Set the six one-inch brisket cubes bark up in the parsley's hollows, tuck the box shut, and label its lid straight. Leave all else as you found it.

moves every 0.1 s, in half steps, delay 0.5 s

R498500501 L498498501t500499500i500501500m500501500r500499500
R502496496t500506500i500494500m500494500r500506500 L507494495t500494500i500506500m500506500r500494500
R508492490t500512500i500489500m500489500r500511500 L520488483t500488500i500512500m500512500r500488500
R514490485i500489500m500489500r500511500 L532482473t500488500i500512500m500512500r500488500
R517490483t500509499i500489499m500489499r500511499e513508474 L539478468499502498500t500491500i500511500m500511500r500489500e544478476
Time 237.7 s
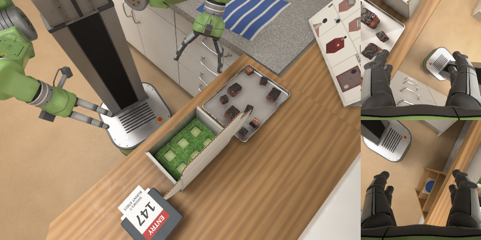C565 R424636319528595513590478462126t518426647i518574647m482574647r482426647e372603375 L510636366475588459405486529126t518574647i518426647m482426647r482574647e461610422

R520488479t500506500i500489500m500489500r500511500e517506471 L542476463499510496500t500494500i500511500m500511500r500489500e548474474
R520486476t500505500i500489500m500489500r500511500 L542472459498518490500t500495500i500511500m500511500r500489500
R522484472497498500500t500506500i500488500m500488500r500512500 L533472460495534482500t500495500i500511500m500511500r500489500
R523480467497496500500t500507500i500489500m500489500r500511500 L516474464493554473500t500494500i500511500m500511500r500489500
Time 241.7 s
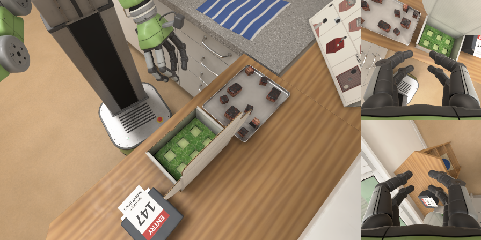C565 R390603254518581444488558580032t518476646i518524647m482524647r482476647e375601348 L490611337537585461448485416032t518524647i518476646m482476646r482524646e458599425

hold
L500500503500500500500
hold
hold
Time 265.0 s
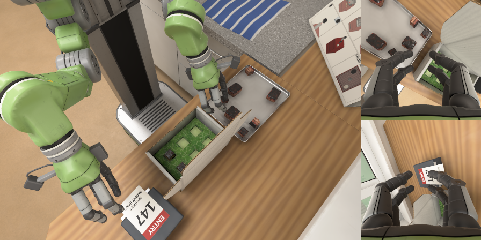C565 R455614255529579446463561570032t518476646i518524647m482524647r482476647e423614345 L523632326536589472481477404032t518524647i518476647m482476646r482524647e492615410

L570508590513462515500e526484509
L572508589512462514500
L563518576510468510500
L550536558507480507500
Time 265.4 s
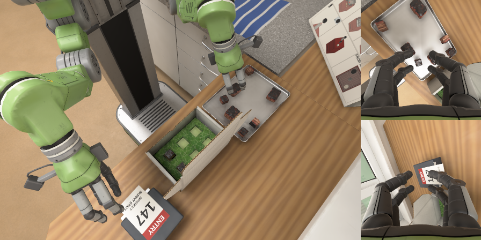C565 R456614255529579446463561570032t518476646i518524647m482524647r482476647e423614345 L538633344532594489509485402032t518524647i518476647m482476646r482524647e496611415

L534540535505490504500
L520532518
L507518507
hold
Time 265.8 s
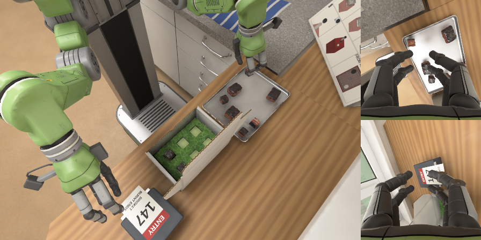C565 R456613255529579446463561570032t518476646i518524647m482524647r482476647e422613346 L552635362523597503536495407032t518524647i518476647m482476646r482524647e501608418

hold
hold
L505516507500498500500
L509532509500496500500
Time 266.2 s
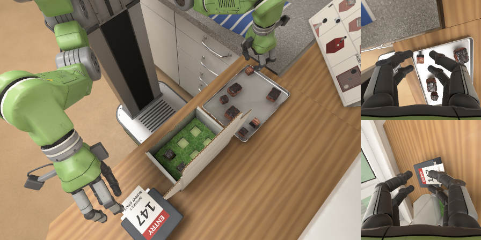C565 R456614255529579446463561570032t518476646i518524647m482524647r482476647e422613346 L560642370518598509545500411032t518524647i518476647m482476646r482524647e503611419

L509538509e501524504
L505534507499498498500e496516505
L501526504e496508505
L500516503e497504502
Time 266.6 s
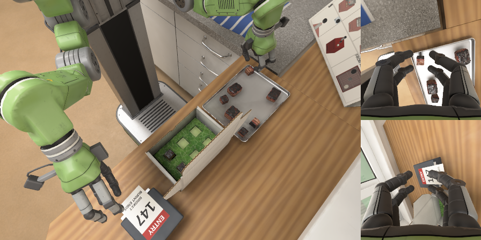C565 R456614255529579446463561570032t518476646i518524647m482524647r482476647e422613346 L560643370518598509545500411032t518524647i518476647m482476646r482524647e503612419

Le500500500
L498502501
hold
hold
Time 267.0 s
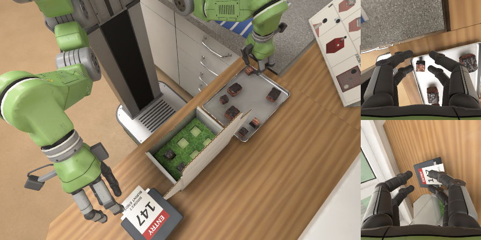C565 R456614255529579446463561570032t518476646i518524647m482524647r482476647e423613346 L562650372518598510547500412032t518524647i518476647m482476646r482524647e503616420

L500500503t500497500i500503500m500502500r500497500
Lt500495500i500505500m500504500r500495500
Lt500495500i500505500r500495500
Lt500496500i500505500m500504500r500496500
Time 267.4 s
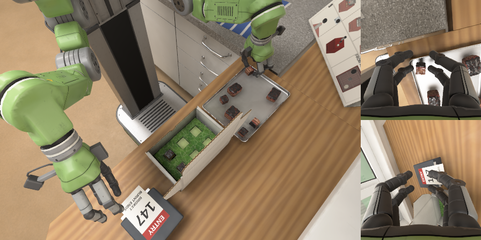C565 R456614255529579446463561570032t518476646i518524647m482524647r482476647e423613346 L562652372519598509547500412032t518524647i518476647m482476646r482524647e502616421

Li500503499r500497499
Lt500498499i500504499m500504499r500496499
L498498501502502499500t500497499i500504499m500505499r500495499
L498492497503514491500r500495499
L497486492503528483500
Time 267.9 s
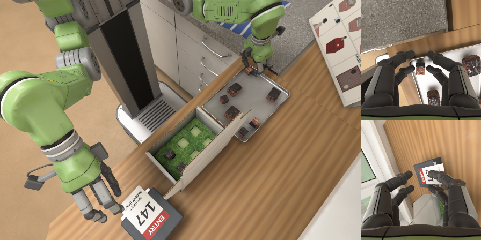C565 R456614255529579446463561570032t518476646i518524647m482524647r482476647e423613346 L562653372518598509547500412023t518519647i518480647m482479646r482520647e502616421

L496488488504540475500t500502501i500498501m500502500r500499500
L495492486504546468500t500502501i500497501
L494494487503548466500m500503500r500498500
L494496487502546467500
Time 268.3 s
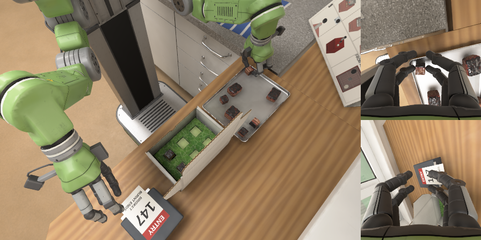C565 R456614255529579446463561570032t518476646i518524647m482524647r482476647e423613346 L562652372519598510546500411016t518516646i518484646m482480646r482519647e502616421

L495498489499546467500m500504499
L495498489498546465500m500504499r500497499
L493498490496544466500m500504499r500496499
L493498490495544465500m500505499
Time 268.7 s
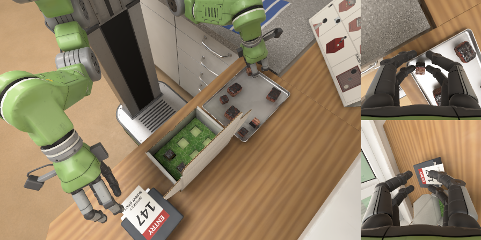C565 R456614255529579446463561570032t518476646i518524647m482524647r482476647e422613346 L562650368540592504518496402018t518517646i518484646m482480647r482519647e497620424

L493498493491544462500
L491498494491542462500r500495498
L491502497492534471500m500505499
L491508501493522480500
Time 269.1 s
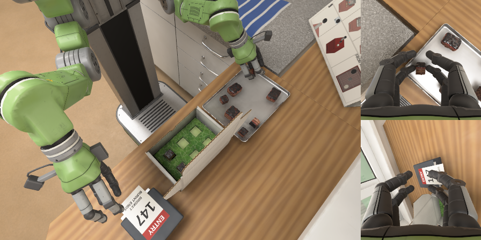C565 R456614255529579446463561570032t518476646i518524647m482524647r482476647e423613346 L561649365560579487484496401019t518517647i518483647m482481647r482519647e490626435

L487512506495512489500r500495498
L482514510m500506498
L484516511r500494498
L486514512
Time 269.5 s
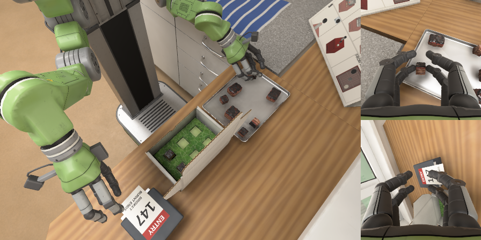C565 R456614255529579446463561570032t518476646i518524647m482524647r482476647e423613346 L560649363570561464454499411019t518517647i518483647m482481647r482519647e482630450

L492510506
Lm500507498r500494499
hold
L500502503m500507497
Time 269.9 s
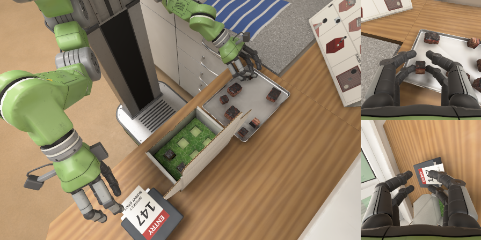C565 R456614255529579446463561570032t518476646i518524647m482524647r482476647e423613346 L557651364571556456447500415019t518517647i518483647m482481647r482518646e477629457

Lt500503500i500497500m500505497r500497499
Lt500507500i500493500m500500498r500502499
Lm500499498r500503499
Lm500498499r500503499
Lr500503499
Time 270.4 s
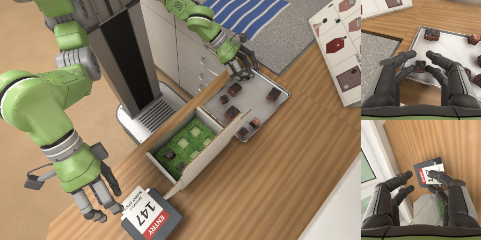C565 R456614255529579446463561570032t518476646i518524647m482524647r482476647e423613346 L556652364571555456447500415019t518517647i518483647m482481647r482518647e477629460

Lm500497501r500503500
L501498502501500502500m500497501r500502501
L504496499507500510500
L508494497512500521500m500498501
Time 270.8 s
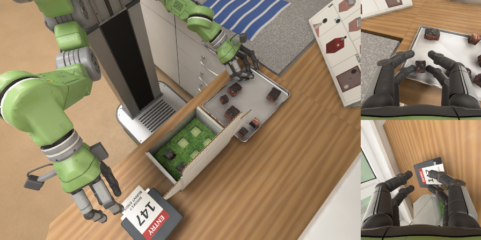C565 R456614255529579446463561570032t518476646i518524647m482524647r482476647e423613346 L556652364571556456448500415029t518523647i518478647m482480645r482520646e477629460

L508490494516500526500
L508490494516500526500
L507492495513500522500
L504494499509500516500
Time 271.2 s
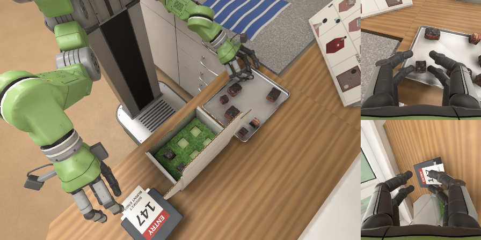C565 R456614255529579446463561570032t518476646i518524647m482524647r482476647e423613346 L556652365570557457448500415032t518524647i518476647m482478646r482524646e477629459

L501496502506500508500
hold
hold
hold
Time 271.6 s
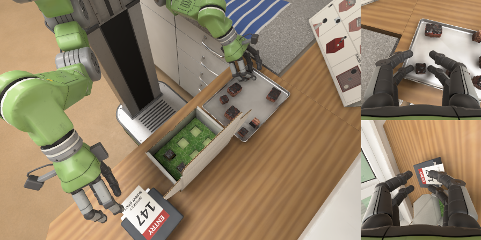C565 R456614255529579446463561570032t518476646i518524647m482524647r482476647e423613346 L557651363559572464448500415032t518524647i518476647m482476647r482524647e480628450

Lt500497500i500503500m500503500r500497500
Lt500495500i500505500m500505500r500495500
Lt500495500m500505500
Lt500498500i500502500m500502500r500499500
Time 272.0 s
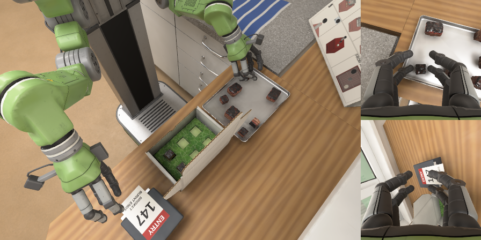C565 R456614255529579446463561570032t518476646i518524647m482524647r482476647e423613346 L558651363555577467448500415032t518524647i518476647m482476647r482524647e483627445

Lt500497499i500505498m500506498r500494498
Lt500496499i500507498m500508498r500492498
Lt500495499i500507498m500508498r500492498
hold
L500494503t500498499m500507498r500493498
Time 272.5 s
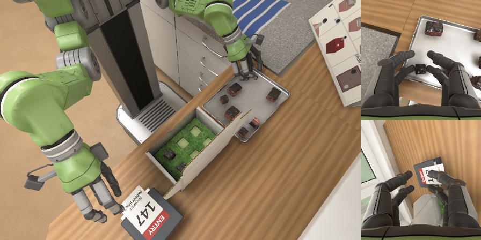C565 R456614255529579446463561570032t518476646i518524647m482524647r482476647e423613346 L558651363555577467448500415024t518519647i518480647m482480647r482520647e483627445

L498472501t500503501i500496502m500501500r500499500
L496446498m500502500
L481432479500502497500r500498500
L463434458504506495500
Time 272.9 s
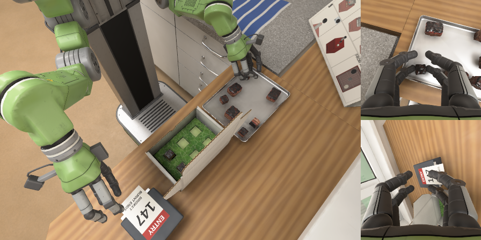C565 R456614255529579446463561570032t518476646i518524647m482524647r482476647e423613346 L558651363555577467448500415013t518515646i518486645m482481646r482519646e483627445

L444454434505508494500
L432474420506510491500m500504499r500496499
L425486413506512491500
L425486413506512491500
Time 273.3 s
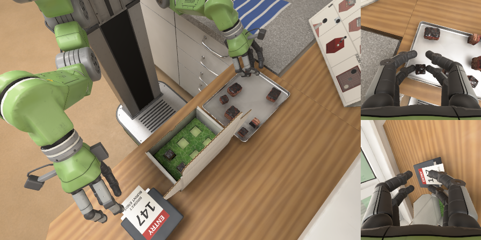C565 R456614255529579446463561570032t518476646i518524647m482524647r482476647e423613346 L557644363555576467448501415017t518517646i518484646m482481647r482519647e484626444

L425488413506512491500m500504499r500496499
L425488413506512491500m500505499r500495499
L426488415507512493500
L426486415507512493500
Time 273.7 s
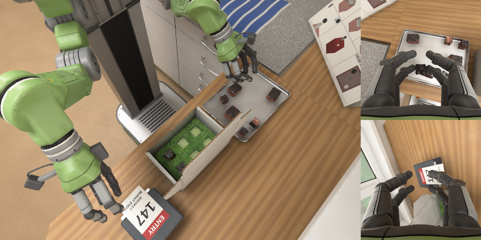C565 R456614255529579446463561570032t518476646i518524647m482524647r482476647e423613346 L545635348557575466443507418019t518517646i518483646m482481647r482519647e489623437

L426488415506512491500m500505499r500495499
L426490415506512491500m500506498r500494498
L433498415506512491500
L447512420505512494500
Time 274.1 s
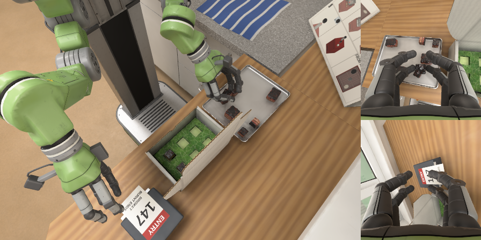C565 R456614255529579446463561570032t518476646i518524647m482524647r482476647e423613346 L530633330560572465437515424019t518517646i518483646m482481647r482519647e490621423

L478536440502508496500m500506498r500494498
L506552464
L519548485r500493498
L515530497498502501500m500507498
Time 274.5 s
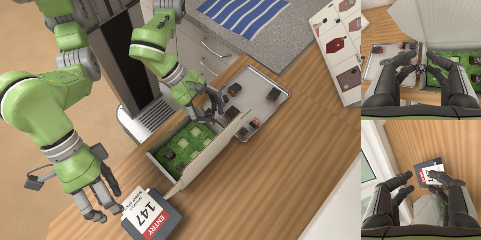C565 R455614255529579446463561570032t518476646i518524647m482524647r482476647e423613346 L514631311562570465433524430019t518517646i518483646m482481647r482519647e485616407

L508514501
hold
hold
L500498503m500507497r500492498
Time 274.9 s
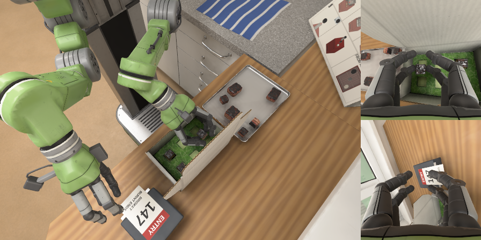C565 R455614254529579446463561570032t518476646i518524647m482524647r482476647e423613346 L510638299563569464431528433019t518517646i518483646m482481647r482519647e482615396

hold
L506504498m500508497
L515518494r500492497
L519526492
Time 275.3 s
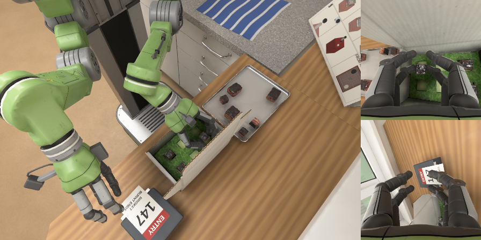C565 R455614255529579446463561570032t518476646i518524647m482524647r482476647e422613346 L511641299562569463431527433019t518517646i518483646m482481647r482519647e483616396

L515528494500502500500r500491497
L508524497
L503518500
L501510502
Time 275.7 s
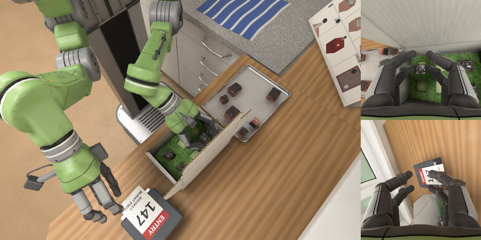C565 R455614255529579446463561570032t518476646i518524647m482524647r482476647e423613346 L512642298562569463430527433019t518517646i518483646m482482647r482519647e483616396

Lm500509497r500491497
hold
hold
Lt500503500i500496500m500506498r500494497
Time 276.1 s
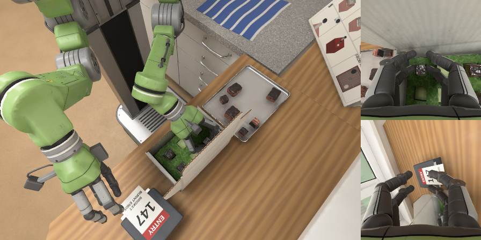C565 R456614255529579446463561570032t518476646i518524647m482524647r482476647e423613346 L515648297562569463430527434019t518517646i518483646m482482647r482518647e484618396

Lt500506500i500493500m500502498r500498497
Lt500506500m500501498r500500497
Lm500500498r500501498
Lm500499499
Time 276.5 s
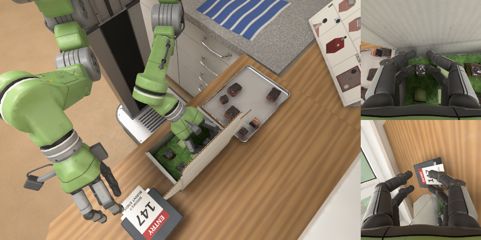C565 R455614255529579446463561570032t518476646i518524647m482524647r482476647e423613346 L515649297562569463430527434019t518517646i518483646m482482647r482518647e484618396

Lr500501500
Lm500498500r500502501
L500496503m500497501
L500492503r500503502
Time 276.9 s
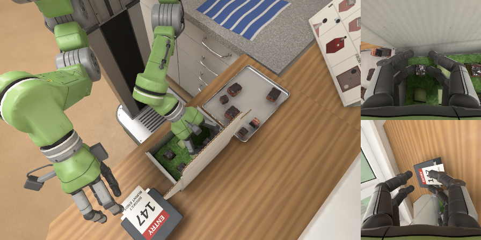C565 R455614255529579446463561570032t518476646i518524647m482524647r482476647e423613346 L515649297562569463430527434030t518523646i518477647m482481646r482519645e484618396

L497480507m500497501
L492466510r500502501
L481442518m500499501
L472424529500496500500
